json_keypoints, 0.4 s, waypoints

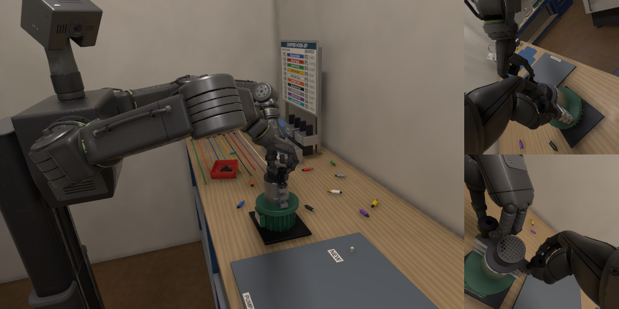R 562 -58 223, -1 1 -100, 100 -4 -1, 20, tips 13 24 104, 20 57 105, 4 56 104, -8 34 48, -18 34 44. L 565 51 223, 0 1 -100, 13 99 1, 20, tips 12 -24 104, 20 -57 105, 4 -55 104, -8 -34 49, -18 -34 44. Base. Camera 285 -818 604, 17 91 -37, 97 -22 -9
{"right": {"points": [563.0, -59.3, 343.4, 541.6, -57.4, 223.6, 581.8, -58.9, 223.1], "thumb": [12.7, 23.6, 103.8], "index": [20.0, 56.8, 104.6], "middle": [4.2, 55.9, 103.9], "ring": [-8.1, 34.2, 48.5], "little": [-17.9, 33.6, 43.7]}, "left": {"points": [564.8, 49.8, 342.5, 567.3, 71.0, 222.8, 562.0, 31.8, 222.3], "thumb": [11.6, -24.0, 103.9], "index": [19.6, -57.2, 105.1], "middle": [4.1, -55.1, 104.2], "ring": [-8.5, -34.2, 48.8], "little": [-18.0, -33.7, 43.6]}, "base": [0.0, 0.0, 0.000]}

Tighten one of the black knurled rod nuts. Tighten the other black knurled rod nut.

{"right": {"points": [563.4, -57.7, 344.5, 541.4, -64.9, 224.5, 584.5, -50.8, 224.4], "thumb": [12.4, 20.9, 103.2], "index": [20.6, 59.9, 104.6], "middle": [4.1, 59.8, 104.0], "ring": [-8.1, 33.0, 49.7], "little": [-17.9, 32.6, 44.9]}, "left": {"points": [563.4, 51.0, 343.3, 558.4, 73.7, 223.4, 568.6, 29.6, 223.2], "thumb": [12.0, -20.8, 104.3], "index": [19.7, -60.9, 105.3], "middle": [4.2, -57.4, 104.3], "ring": [-8.5, -33.2, 50.0], "little": [-17.8, -32.4, 45.1]}, "base": [0.0, 0.2, 0.001]}
